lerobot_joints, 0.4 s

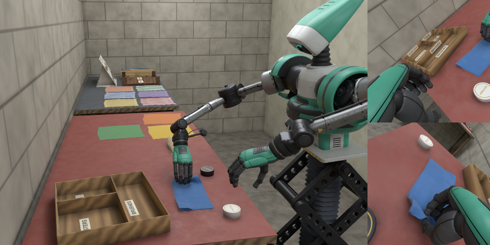R joints 68 37 -81 74 108 -56 -68, 514 -87 13, 0 5 -100, 0 100 5, 8, tips 17 42 119, 20 62 123, 4 68 124, -13 69 122, -28 70 110. L joints 30 114 -44 129 112 -16 -7, 408 315 185, 11 -21 -97, -93 34 -17, 42, tips 15 -19 124, 21 -75 125, 4 -75 125, -12 -76 122, -28 -78 109. Torso joints 278. Base. Camera 741 1238 641, -15 -95 -28, -99 16 0
{"right_j1.pos": 67.6, "right_j2.pos": 37.0, "right_j3.pos": -80.8, "right_j4.pos": 74.4, "right_j5.pos": 108.2, "right_j6.pos": -56.1, "right_j7.pos": -68.1, "right_grip.pos": 9, "right_thumb_x.pos": 16.6, "right_thumb_y.pos": 41.7, "right_thumb_z.pos": 119.2, "right_index_x.pos": 20.4, "right_index_y.pos": 61.9, "right_index_z.pos": 122.8, "right_middle_x.pos": 3.9, "right_middle_y.pos": 68.1, "right_middle_z.pos": 123.7, "right_ring_x.pos": -12.7, "right_ring_y.pos": 68.5, "right_ring_z.pos": 121.8, "right_little_x.pos": -27.8, "right_little_y.pos": 70.1, "right_little_z.pos": 109.6, "left_j1.pos": 29.8, "left_j2.pos": 113.8, "left_j3.pos": -43.9, "left_j4.pos": 129.3, "left_j5.pos": 112.3, "left_j6.pos": -16.5, "left_j7.pos": -6.6, "left_grip.pos": 43, "left_thumb_x.pos": 14.7, "left_thumb_y.pos": -18.7, "left_thumb_z.pos": 124.4, "left_index_x.pos": 21.3, "left_index_y.pos": -75.5, "left_index_z.pos": 125.4, "left_middle_x.pos": 4.0, "left_middle_y.pos": -75.3, "left_middle_z.pos": 125.5, "left_ring_x.pos": -12.5, "left_ring_y.pos": -75.7, "left_ring_z.pos": 121.9, "left_little_x.pos": -27.6, "left_little_y.pos": -77.9, "left_little_z.pos": 109.1, "t1.pos": 278.4, "forward.pos": 0.0, "left.pos": 0.0, "turn_left.pos": 0.0}

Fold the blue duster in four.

{"right_j1.pos": 67.4, "right_j2.pos": 36.2, "right_j3.pos": -80.9, "right_j4.pos": 73.8, "right_j5.pos": 107.9, "right_j6.pos": -55.8, "right_j7.pos": -67.9, "right_grip.pos": 0, "right_thumb_x.pos": 17.6, "right_thumb_y.pos": 49.7, "right_thumb_z.pos": 117.2, "right_index_x.pos": 20.6, "right_index_y.pos": 53.1, "right_index_z.pos": 121.6, "right_middle_x.pos": 3.8, "right_middle_y.pos": 60.8, "right_middle_z.pos": 122.4, "right_ring_x.pos": -12.7, "right_ring_y.pos": 62.4, "right_ring_z.pos": 121.8, "right_little_x.pos": -27.9, "right_little_y.pos": 63.0, "right_little_z.pos": 109.6, "left_j1.pos": 29.6, "left_j2.pos": 113.6, "left_j3.pos": -43.8, "left_j4.pos": 129.2, "left_j5.pos": 112.2, "left_j6.pos": -16.5, "left_j7.pos": -6.5, "left_grip.pos": 44, "left_thumb_x.pos": 14.8, "left_thumb_y.pos": -18.5, "left_thumb_z.pos": 124.4, "left_index_x.pos": 21.2, "left_index_y.pos": -75.5, "left_index_z.pos": 125.4, "left_middle_x.pos": 4.1, "left_middle_y.pos": -75.4, "left_middle_z.pos": 125.5, "left_ring_x.pos": -12.5, "left_ring_y.pos": -75.8, "left_ring_z.pos": 121.8, "left_little_x.pos": -27.6, "left_little_y.pos": -78.1, "left_little_z.pos": 109.0, "t1.pos": 278.3, "forward.pos": 0.0, "left.pos": 0.0, "turn_left.pos": 0.0}
